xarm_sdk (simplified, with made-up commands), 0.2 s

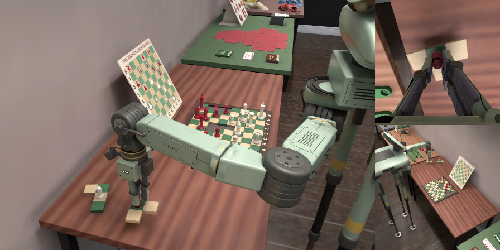R 705 257 92, 0 0 -100, -18 -98 0, 15. Base. Camera 432 868 731, 18 -83 -53, -98 -22 1
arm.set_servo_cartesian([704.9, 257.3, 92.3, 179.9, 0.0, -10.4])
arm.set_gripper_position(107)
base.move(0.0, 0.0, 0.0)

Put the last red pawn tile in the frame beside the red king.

arm.set_servo_cartesian([702.6, 246.8, 96.3, 179.9, 0.0, -11.9])
arm.set_gripper_position(0)
